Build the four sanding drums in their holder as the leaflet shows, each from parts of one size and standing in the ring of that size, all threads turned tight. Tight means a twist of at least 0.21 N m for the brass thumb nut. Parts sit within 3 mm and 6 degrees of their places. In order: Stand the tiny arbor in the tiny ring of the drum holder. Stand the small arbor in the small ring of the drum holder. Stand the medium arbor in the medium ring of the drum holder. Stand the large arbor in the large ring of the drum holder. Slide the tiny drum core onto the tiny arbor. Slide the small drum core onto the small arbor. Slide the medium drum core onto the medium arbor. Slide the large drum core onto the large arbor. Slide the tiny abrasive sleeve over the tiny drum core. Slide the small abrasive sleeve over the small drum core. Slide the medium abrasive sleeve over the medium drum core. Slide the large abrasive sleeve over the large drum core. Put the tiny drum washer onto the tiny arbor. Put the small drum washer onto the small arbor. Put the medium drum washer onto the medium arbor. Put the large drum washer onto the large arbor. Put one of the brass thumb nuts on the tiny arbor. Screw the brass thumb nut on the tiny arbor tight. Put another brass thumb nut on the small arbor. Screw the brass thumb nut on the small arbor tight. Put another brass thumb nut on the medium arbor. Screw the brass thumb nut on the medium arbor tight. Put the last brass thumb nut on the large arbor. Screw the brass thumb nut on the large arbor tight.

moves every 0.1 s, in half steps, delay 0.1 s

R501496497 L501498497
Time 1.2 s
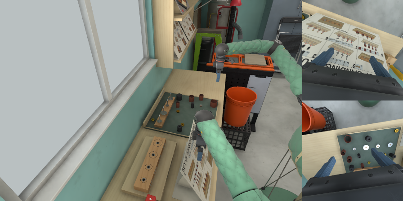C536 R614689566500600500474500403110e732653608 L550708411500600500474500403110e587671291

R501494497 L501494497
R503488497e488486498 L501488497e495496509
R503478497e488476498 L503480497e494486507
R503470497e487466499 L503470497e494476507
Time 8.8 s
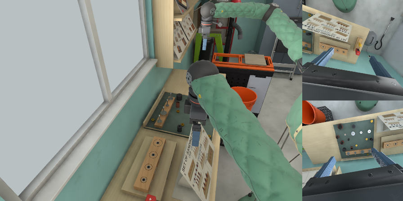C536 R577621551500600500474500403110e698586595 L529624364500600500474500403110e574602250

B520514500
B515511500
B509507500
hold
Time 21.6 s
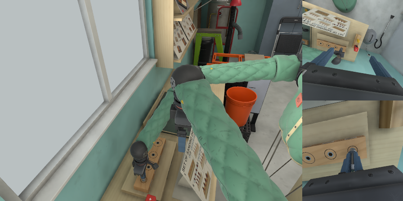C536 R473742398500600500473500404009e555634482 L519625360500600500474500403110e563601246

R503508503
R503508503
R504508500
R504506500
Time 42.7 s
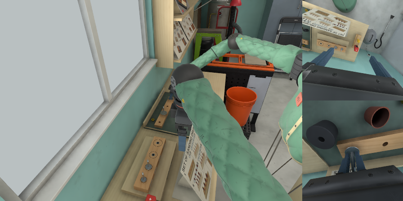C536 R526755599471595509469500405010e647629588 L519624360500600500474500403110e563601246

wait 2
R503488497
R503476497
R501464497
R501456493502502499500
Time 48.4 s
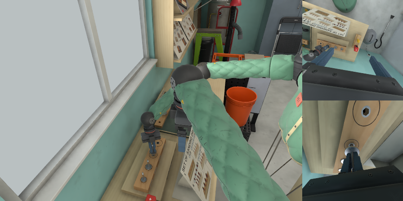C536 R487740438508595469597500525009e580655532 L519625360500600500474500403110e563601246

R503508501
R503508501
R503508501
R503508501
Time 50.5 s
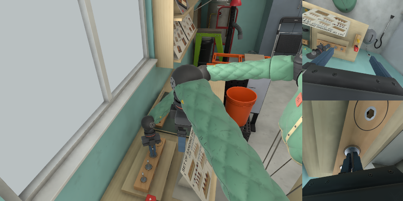C536 R487747439508595469597500525009e580659530 L519625360500600500474500403110e563601246

hold
hold
hold
R503486501
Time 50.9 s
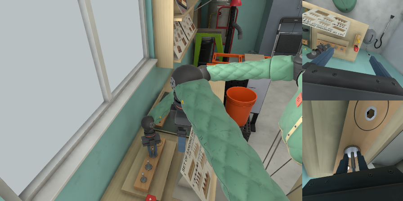C536 R487748439508595469597500525026e580659530 L519625360500600500474500403110e563601246

R503474501
R503458501
R503444501
R503432501
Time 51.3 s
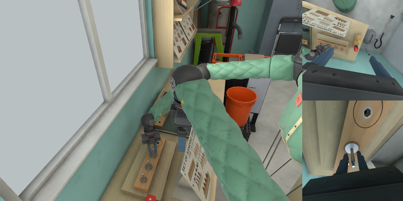C536 R487741439508595469597500525026e580656531 L519625360500600500474500403110e563601246

R504426505500498500500
R510440518500488500500
R517464534502472499506
R525478552503454501500
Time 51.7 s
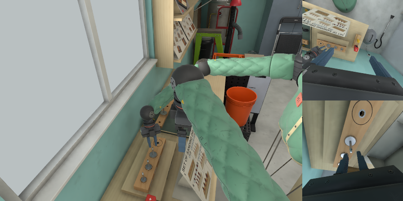C536 R488729441510595470595500531026e580649535 L519624360500600500474500403110e563601246

R529484568503440503500
R533490577503430503500
R534494579504422505500
R533496582504420505500
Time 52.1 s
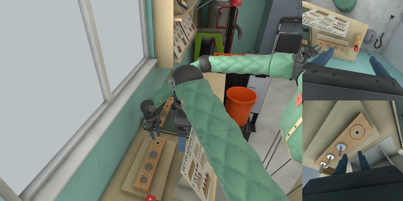C536 R494726456519596480570501572032e583646541 L519625360500600500474500403110e563601246

R531496582504420505500
R529500581502420506500
R526502580502420506500e512482519
R523502584501418506500
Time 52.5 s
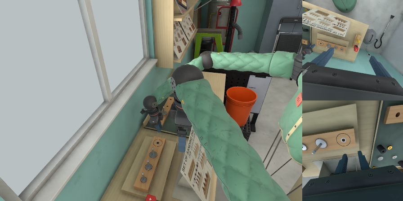C536 R500726474523597496516501599032e588642547 L519624360500600500474500403110e563601246

R519502583499418507500
R517506584499420507500
R514506583498418505500
R512506584498418505500
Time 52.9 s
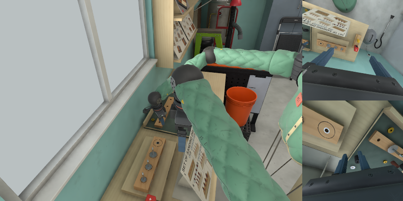C536 R504728492516598508456500590032e595638556 L519624360500600500474500403110e563601246

R512508582496420506500
R511508580495420504500e532492528
R508508579494418502500
R507510577494420502500
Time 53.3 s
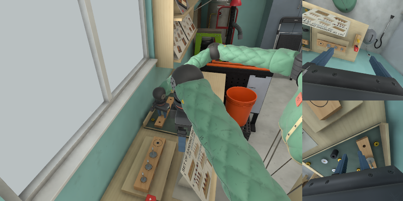C536 R506730510507599512412500547032e605635565 L519624360500600500474500403110e563601246

R509512581494418502500
R508510579494418501500
R507510577493420499500
R508512575493418499500e521506513
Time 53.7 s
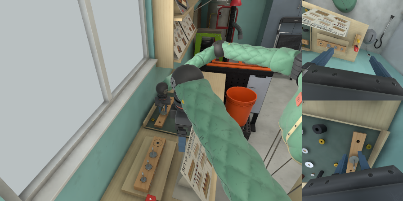C536 R507733527499600509401500487032e615634572 L519624360500600500474500403110e563601245

R508510569495420498500e515504509
R507508562495418498500e511506506
R508506553497422497500
R507504545497426497500
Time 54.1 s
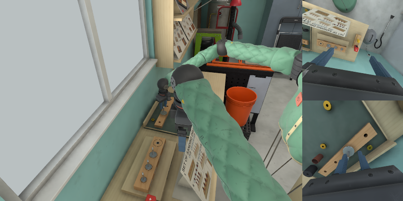C536 R508736542497600503427500432032e622634577 L519624360500600500474500403110e563601245

R506504534498434494500
R505500526498448496500
R503498516499462498500
R504498509499480498500
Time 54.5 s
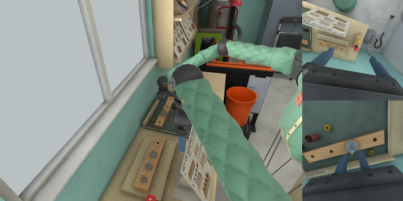C536 R509737549499600500463500407032e624635578 L519624360500600500474500403110e563601245

hold
hold
hold
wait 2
R501498497
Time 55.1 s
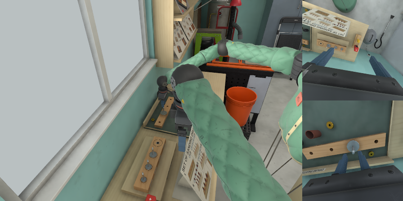C536 R509737550500600500468500405032e625635578 L519624360500600500474500403110e563601246

hold
hold
R504496498
hold
R502498499
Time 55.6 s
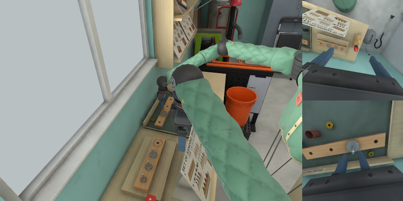C536 R509737549500600500468500405032e624635578 L519624360500600500474500403110e563601246

R502510499
R502526499
R502542499
R504554500
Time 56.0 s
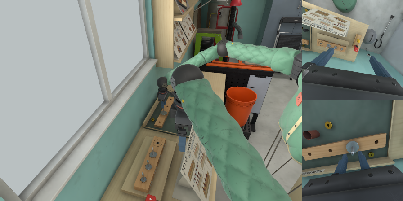C536 R509740549500600500468500405032e624636577 L519624360500600500474500403110e563601245

R504552500e472528480
R502544499501498502500
R502530499
R504520498500500500500
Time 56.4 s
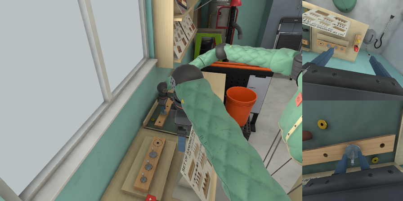C536 R509751549500600500469500405032e621641575 L519625360500600500474500403110e563601246

R502508499
hold
hold
R503496501500500500468
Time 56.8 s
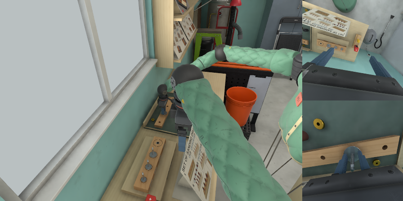C536 R509755549500600500469500405032e621642574 L519624360500600500474500403110e563601246

hold
hold
hold
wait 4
R502488499
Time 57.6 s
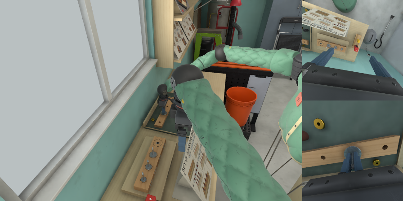C536 R509755549500600500469500405009e621642574 L519624360500600500474500403110e563601246

R502478499
R502466499
R502458495
R500454476
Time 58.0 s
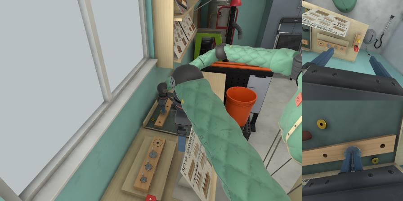C536 R509750549500600500469500405009e622641575 L519624360500600500474500403110e563601246

R498456451
R493462424500498500500
R492466407
R493472403e452498471
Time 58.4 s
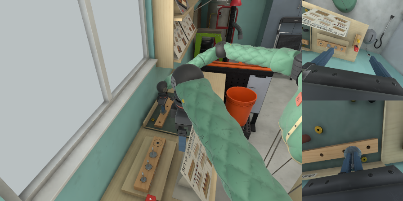C536 R508742539500600500469500405009e620637575 L519624360500600500474500403110e563601245

R494474400e449496468
R495476402500498500500e451500467
R494476400e447504462
R492476401498498501500e446504460
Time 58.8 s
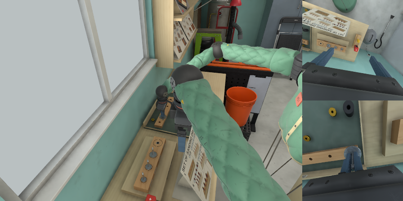C536 R506737515500600500470500405009e613635570 L519625360500600500474500403110e563601246

R492478401e441504456
R491482404500498500500
R487480401
R484482402
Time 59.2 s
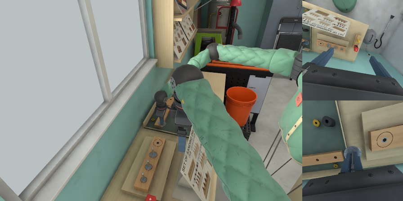C536 R503733493500600500471500404009e602634563 L519624360500600500474500403110e563601245

R481486401498498501500
R479494411
R476500425500498500500
R480510443
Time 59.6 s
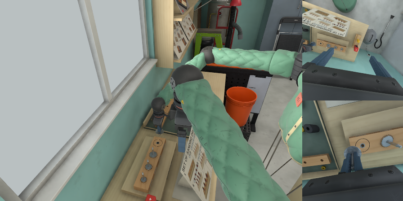C536 R498731472500600500472500404009e591636552 L519625360500600500474500403110e563601246

R486520458
R493522475e473518464
R498518490
R502508499
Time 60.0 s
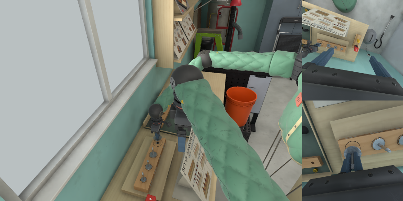C536 R495736464500600500473500404009e585638545 L519624360500600500474500403110e563601246

hold
hold
hold
hold
hold
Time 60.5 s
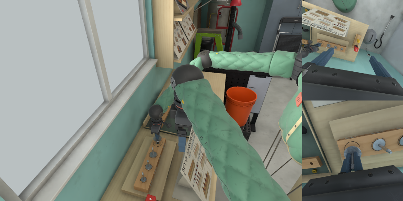C536 R495737464500600500473500404009e584639544 L519624360500600500474500403110e563601246

hold
R504496505
hold
hold
hold
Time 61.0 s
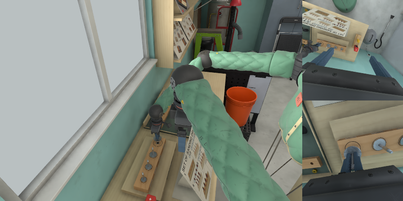C536 R495737464500600500473500404009e585639544 L519625360500600500474500403110e563601246

R502498499
R500500500500498500500
R503504501
R503506501
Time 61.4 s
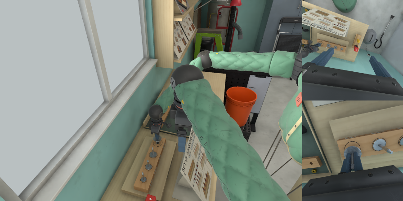C536 R495738464500600500474500404009e584639544 L519625360500600500474500403110e563601246

R503508501
R503508501
R503508503
R503508503
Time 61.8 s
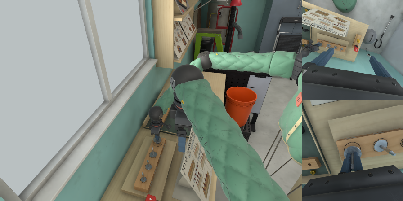C536 R495740464500600500474500404009e584641543 L519625360500600500474500403110e563601246

R503508501
R503508501
R503506501
R503506501
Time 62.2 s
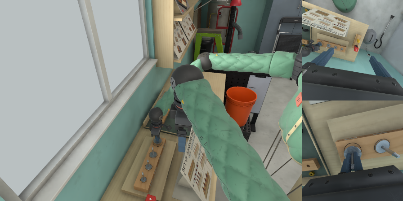C536 R495743464500600500474500404009e584642543 L519625360500600500474500403110e563601246

R503506501
R503508501
R503508501
R503508501
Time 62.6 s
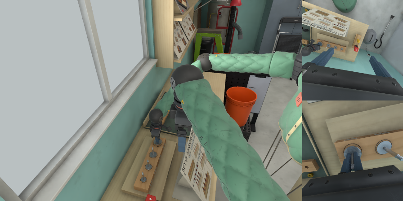C536 R495745464500600500474500404009e584643542 L519625360500600500474500403110e563601246

R503506501
R503508501
R503508501
hold
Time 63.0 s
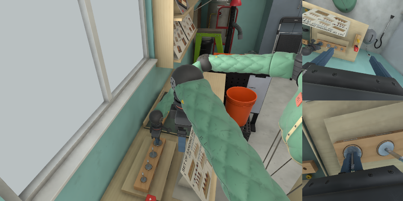C536 R495747464500600500474500404009e584645542 L519625360500600500474500403110e563601246

hold
hold
R503496501
hold
hold
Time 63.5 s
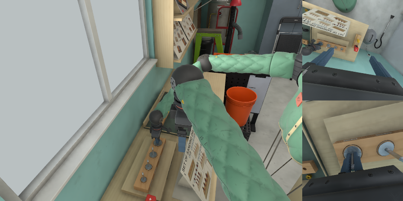C536 R495748464500600500474500404009e584645542 L519625360500600500474500403110e563601246

hold
hold
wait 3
R503496501500500500517
hold
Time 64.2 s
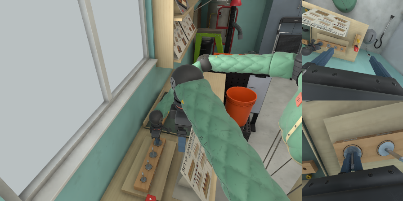C536 R495748464500600500474500404009e584645542 L519624360500600500474500403110e563601246

hold
hold
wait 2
R503490501
R503478501
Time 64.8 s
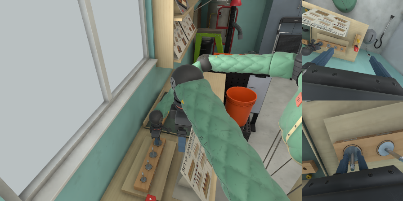C536 R495747464500600500474500404026e584645542 L519625360500600500474500403110e563601246

R503462501
R503448501
R503434501
R507432506
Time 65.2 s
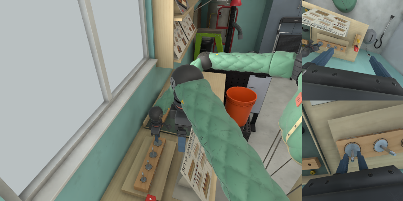C536 R495738464500600500474500404026e584641543 L519625360500600500474500403110e563601246

R519446524
R533468547500500500521
R548490566
R560502583
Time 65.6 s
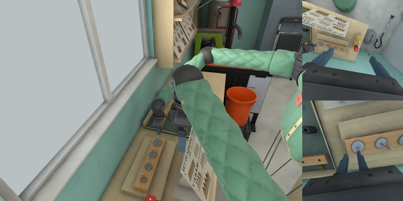C536 R498729469500600500474500404026e589635550 L519625360500600500474500403110e563600246

R565510589499502498500e559502555
R564514588e560498552
R563514586500502500500
R563514586
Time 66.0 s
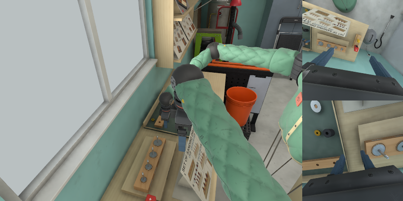C536 R513732490500600500473500404047e604634564 L519624360500600500474500403110e563600246

R564514588
R564516588
R565518590500502500500
R562516588e565498535
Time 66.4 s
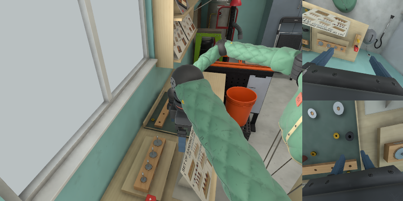C536 R527736509500600500472500404047e621634576 L519624360500600500474500403110e563601245

R562516587
R561514585
R566516587
R563514584500502500500
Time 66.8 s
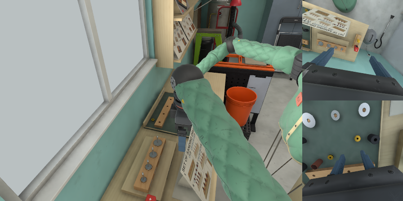C536 R540740528500600500471500404047e639633585 L519624360500600500474500403110e563601246

R563516586e563496520
R563516586
R562514587
R564514588502502499500
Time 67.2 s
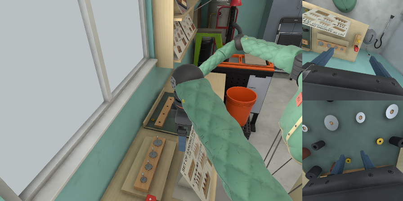C536 R554744547500600500471500404047e657632590 L519624360500600500474500403110e563601246

R558514579
R553512573
R547510563500502500500e535494505
R539506551
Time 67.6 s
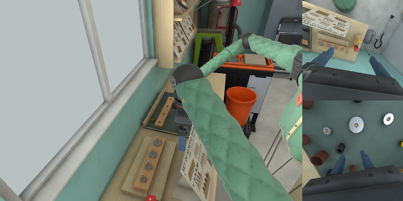C536 R566747565500600500470500405047e673632593 L519624360500600500474500403110e563601246

R526504535
R518502523
R508498509
hold
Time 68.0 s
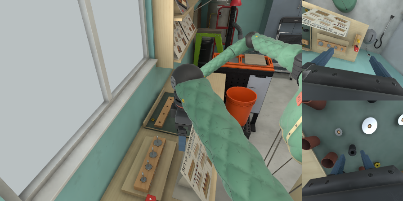C536 R571749572500600500469500405047e679630594 L519624360500600500474500403110e563601246

hold
R503496497
hold
R502496495
R501494493
hold
